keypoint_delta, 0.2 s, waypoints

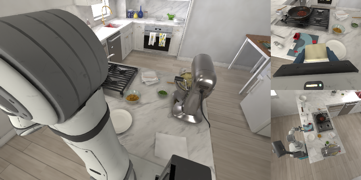R -317 467 377, 11 64 76, 99 -6 -9, 68. Base. Head -70 42. Camera 731, 0 67 74, 100 0 0

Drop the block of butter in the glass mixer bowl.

R531496538542500507527497479 B500500500 E501500
